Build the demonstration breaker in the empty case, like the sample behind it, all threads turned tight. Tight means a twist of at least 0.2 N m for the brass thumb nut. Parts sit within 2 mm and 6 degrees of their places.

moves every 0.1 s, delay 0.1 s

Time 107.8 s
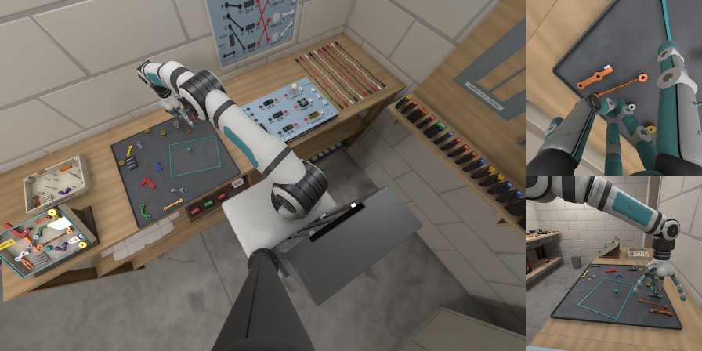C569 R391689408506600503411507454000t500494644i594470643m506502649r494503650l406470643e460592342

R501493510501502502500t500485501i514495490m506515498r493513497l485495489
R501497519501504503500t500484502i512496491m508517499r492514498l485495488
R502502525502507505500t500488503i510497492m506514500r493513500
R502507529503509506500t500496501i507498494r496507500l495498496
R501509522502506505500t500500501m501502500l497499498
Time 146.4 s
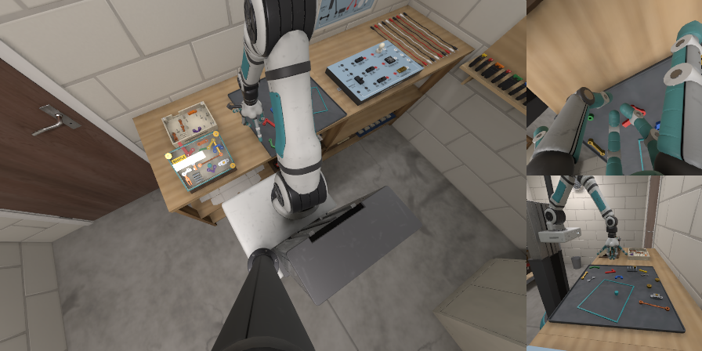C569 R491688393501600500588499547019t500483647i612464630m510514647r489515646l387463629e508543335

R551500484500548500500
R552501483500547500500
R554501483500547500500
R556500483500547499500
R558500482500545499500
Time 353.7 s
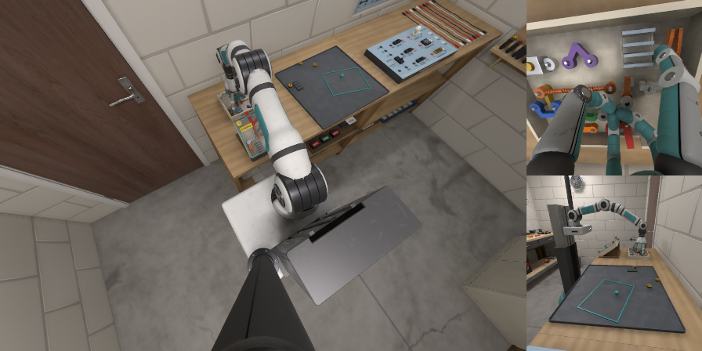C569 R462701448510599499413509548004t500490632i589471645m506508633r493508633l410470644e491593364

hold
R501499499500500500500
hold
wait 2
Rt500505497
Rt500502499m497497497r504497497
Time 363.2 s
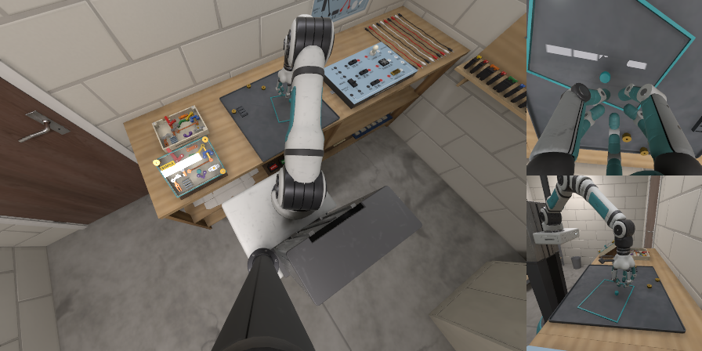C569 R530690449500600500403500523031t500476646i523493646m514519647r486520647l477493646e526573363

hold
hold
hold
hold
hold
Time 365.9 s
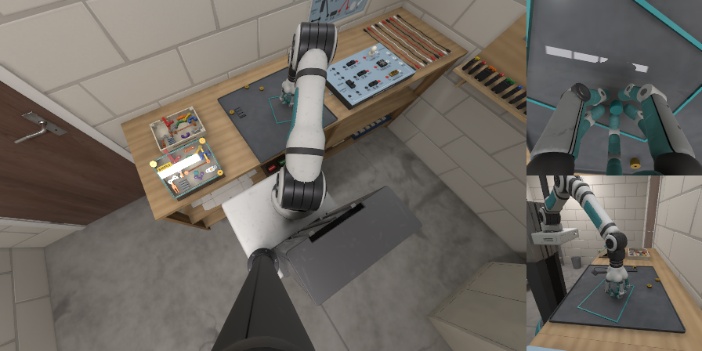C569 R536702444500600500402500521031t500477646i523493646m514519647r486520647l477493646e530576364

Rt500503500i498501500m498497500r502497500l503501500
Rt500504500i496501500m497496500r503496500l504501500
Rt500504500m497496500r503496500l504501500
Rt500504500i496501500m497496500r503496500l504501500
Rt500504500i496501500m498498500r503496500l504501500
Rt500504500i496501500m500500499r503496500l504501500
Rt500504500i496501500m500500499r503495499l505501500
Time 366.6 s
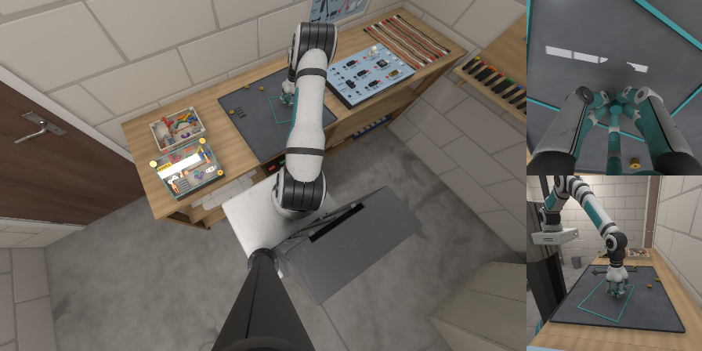C569 R536702445500600500402500521020t500483646i517494646m511515647r490514647l483494647e530576364

Rt500504500i501500500r500499499l505502500
Rt500505500i501500500l505502500
Rt500499500l505502500
Rt500507495i488504494m493490494r509488493l510503493
Rt500515490i477507486m486481486r515479485l521506485
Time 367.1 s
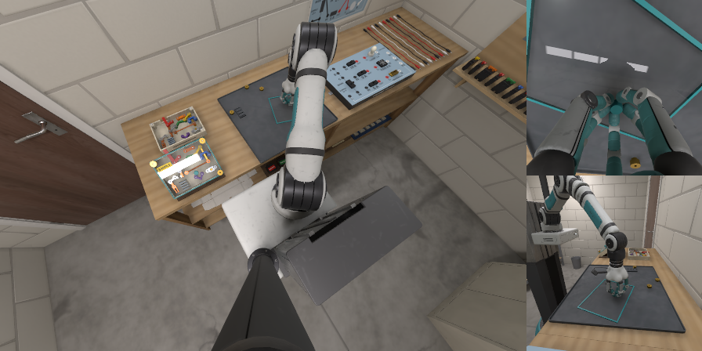C569 R536702445500600500402500521018t500486647i518494647m512516647r490514647l487496648e530576364

Rt500516490i477508485m485480485r515479484l521507484
Rt500514492i479508487m486482487r514482486l519507486
R500494499i480508487
R500488499
R499477498r514483487
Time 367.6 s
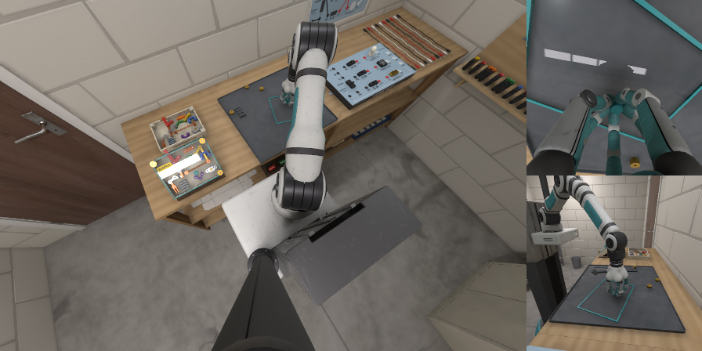C569 R536700444500600500402500521014t500487646i515494646m511514646r491511646l489496646e530575364

R496466497501501500500t500515491i478509486m485481486r515482486l520507486
R488461495500506500500t500517489i476510483m484479483r517480483l522508483
R477464491500512500500t500519487i473511480m482477480r518478480l525509480
R466472487500517500500t500520487i472511479m481476479r519477479l526509479
R455480482500522500500
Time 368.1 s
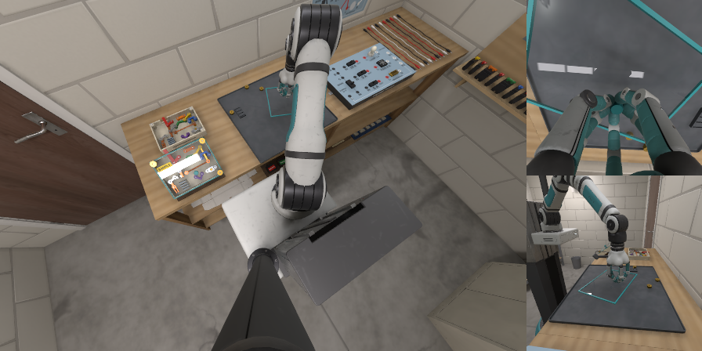C569 R527683441500600501407499537013t500488645i515494646m511514646r491511646l489496645e525563356

R449487480499526500500t500519487
R447493480499528500500
R447497480500529501500
R447499479500531501500
R447500479500533501500i472512478
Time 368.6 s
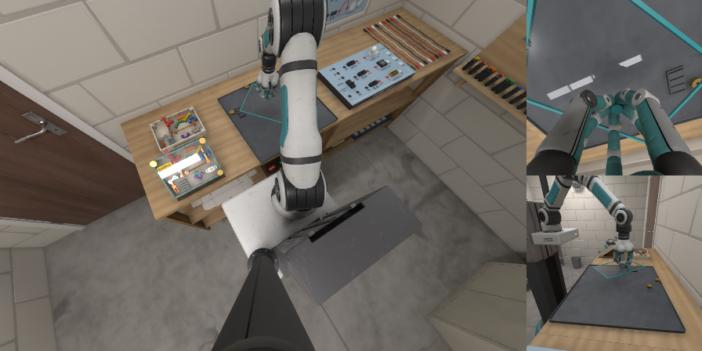C569 R498680431500600501439499579013t500488645i515494646m511514646r491511646l489496645e512556350

R447501480499534501500
R447500480499535502500
R447500480500535502500
R447500480500536501500
R448501479499536501500
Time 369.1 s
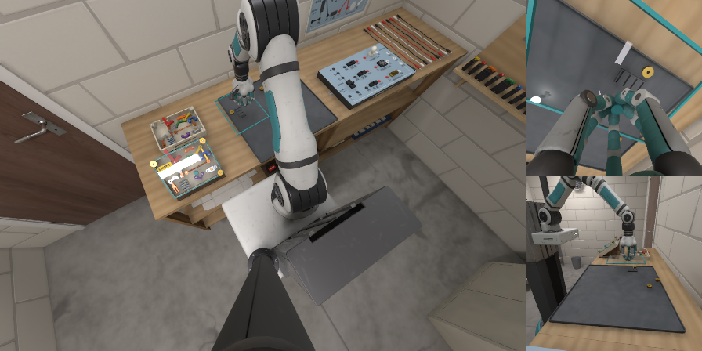C569 R469681420499600502500498600013t500488645i515495646m511515646r491511646l489496645e499554345

R448501479499536502500i472512478m481476478r520478480l525509480
R448500480500536502500
R448500480500535502500
R448500480499534502500
R448501480499534502500
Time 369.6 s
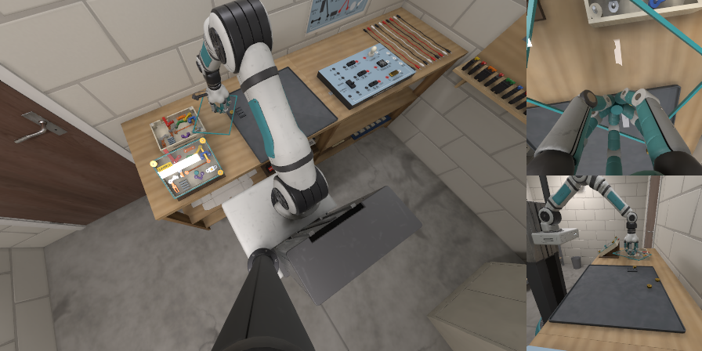C569 R439682409499600502562499578013t500488645i515495646m511515646r491511646l489496645e486557341

R448500481500533502500
R448500480500531502500
R448500480499529502500
R449501481499527502500
R451501481500524502500
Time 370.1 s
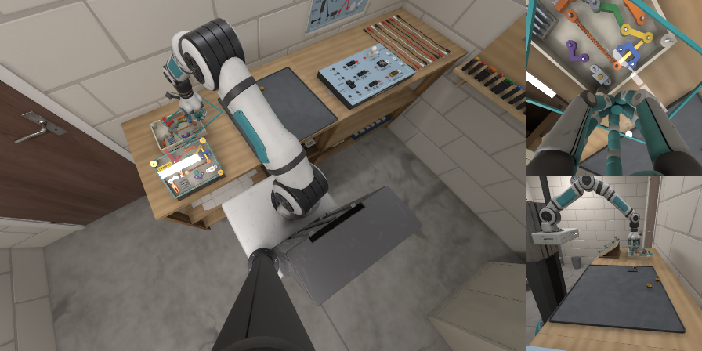C569 R410684398498600502595501532013t500488645i515495646m511515646r491511646l489496645e472565337

R456501483500520502500t500518488i472513478m481475478r520479480
R465501486500515501500
R476503491500510501500
R487504494500505501500
R495503497
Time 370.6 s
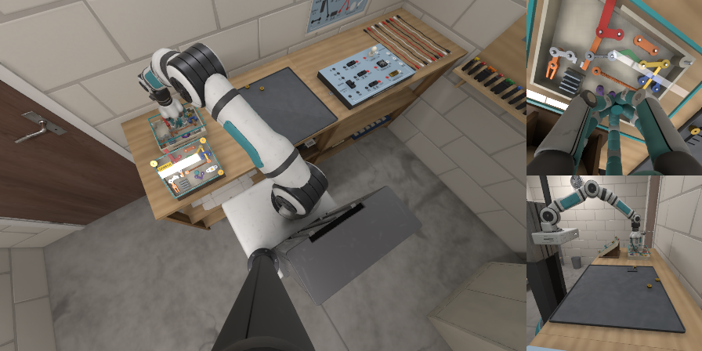C569 R393686392498600502600502508013t500488645i515495646m511515646r491512646l489496645e464573334

R500502499
R501500500
R501499500
R501498500501500501500i472513477l524509481
hold
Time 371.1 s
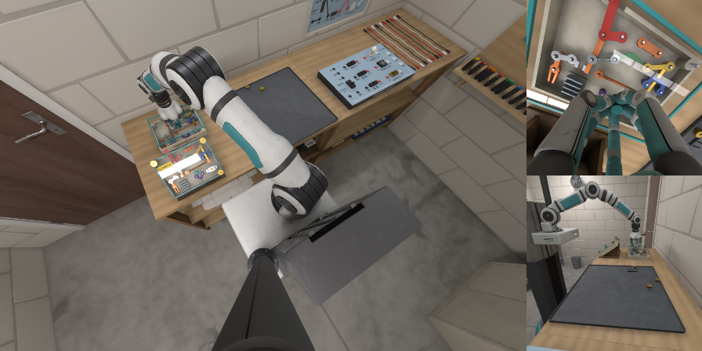C569 R392687392497600503600502508013t500488645i515495646m511515646r491512646l489496645e463573334

R502498500500500501500
hold
hold
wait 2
R502498500
hold
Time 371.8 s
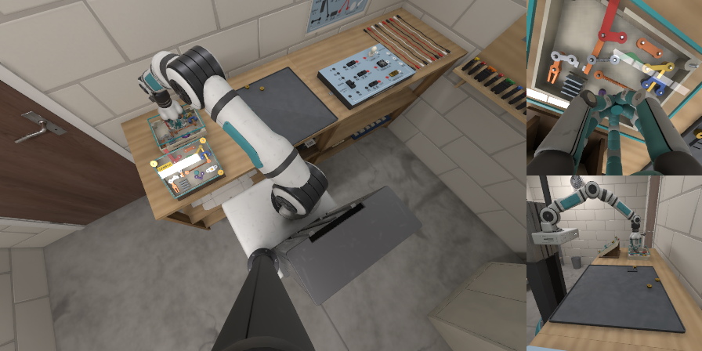C569 R392687392497600503600503508013t500488645i515495646m511515646r491512646l489496645e463573334

hold
R502498499
Rt500517489i471514477m481475477r521480481
hold
R500499498
R499500497501499500500
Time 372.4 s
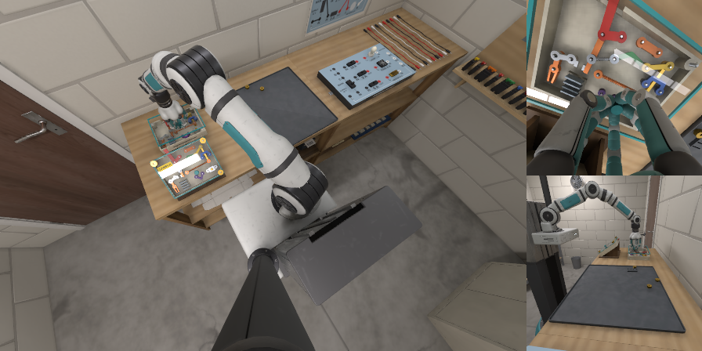C569 R392687392497600503600503508014t500488645i515495646m511515646r491512646l489496645e463573334

R499500496
R499500497501499499500
R500501499
R501503499
R502503500500500501500
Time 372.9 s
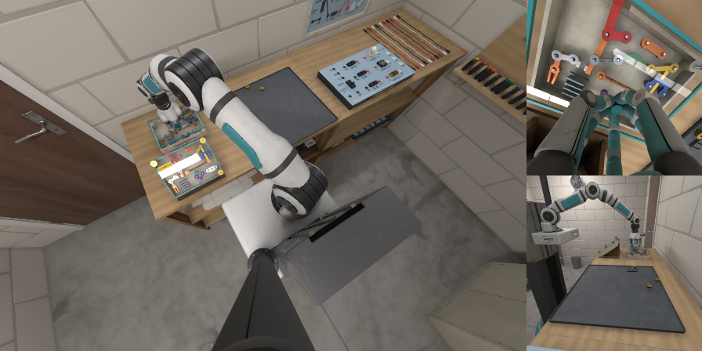C569 R391689391498600504600501509014t500488645i515495646m511515646r491512646l489496645e462574334

R502503500i471514476l523509482
R501502500
R501502499
R501504499
R502505499
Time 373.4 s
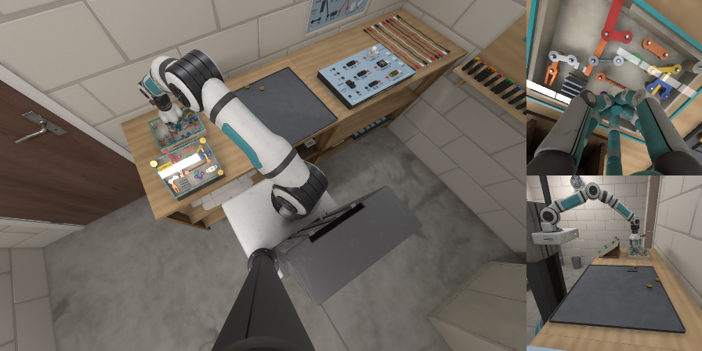C569 R391691391498600504600502509013t500488645i515495646m511514646r491512646l489496645e462575334

R502505500
R502503500
R502500500
hold
hold
R502499500t500510494i482509488m489485489r512488490l513506491
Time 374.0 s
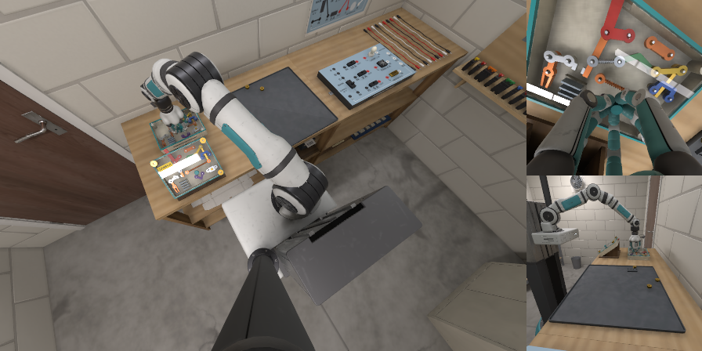C569 R391694391498600503600502509014t500487646i515495646m511515646r491512646l489496646e461576335

Rt500501499i498501499m499498499r501499499l501501499
Rt500499500i501500500m500501500r500501500l499500500
hold
Rt500500499i500500499m500500499r500501499l500500499
Rt500500499i500500499m500500499l500500499
Rt500498499i502500499m502502499r499502499l498500499
Rt500497500i503500500r499503500
Rl498500500
Rt500499500i501500500m500500501r500501500l499500500
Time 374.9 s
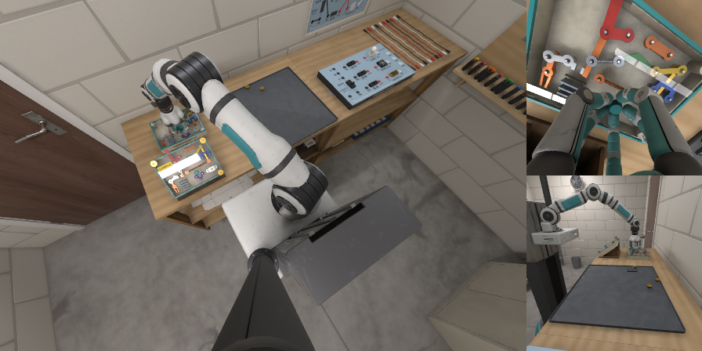C569 R392694391497600504600502509023t500483646i519493646m513518645r488515646l485495645e461576335

R501497499t500499500i499500500r500500501l497499500
R501494499t500498501m499499501l497499501
R501490499m498498500l497499501
R502485499i500500501r500501500
R503482501t500496500i504499501m501502500r498503500l495499501
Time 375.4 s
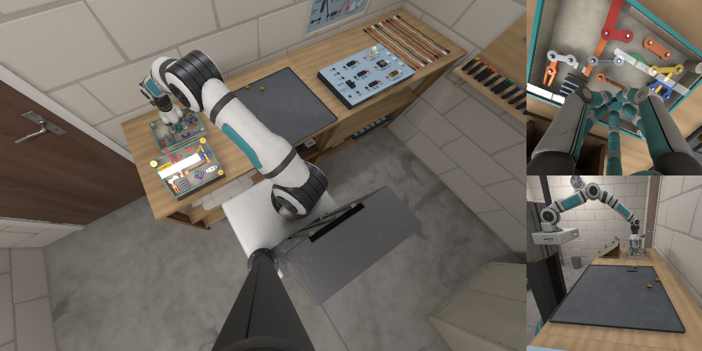C569 R392690391497600504600502509023t500481646i519493646m512516646r488516647l482494646e462574334

R505482503t500494500i505499500m503504500r497505500l494498500
R510486510t500495500r497504500l495499500
R519494519499499499500
R528499530499498499500
R535501539500497500500
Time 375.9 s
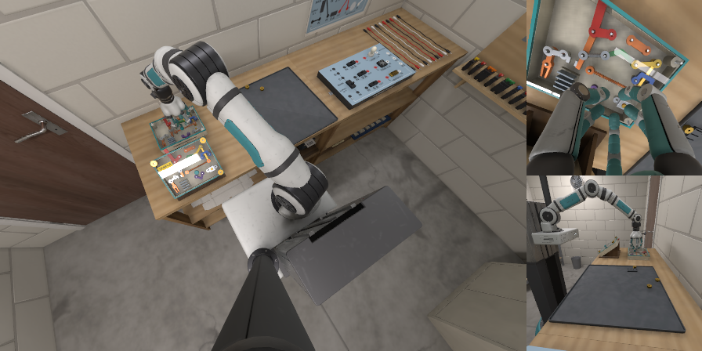C569 R399685399498600503599501511033t500475646i523492646m515520646r485520647l476493646e467572337

R541502545500496500500
R544502548499495499500
R545502549499495499500
R544502549499496499500
R541502546499496499500
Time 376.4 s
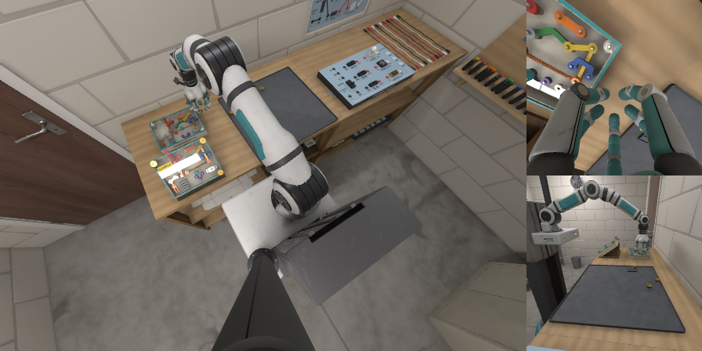C569 R422686425499600501598501519034t500475646i523492646m515520646r485520647l476493646e476578350

R536502540500497499500
R530502532500498500500
R524501524500498500500
R517500517
R510499510
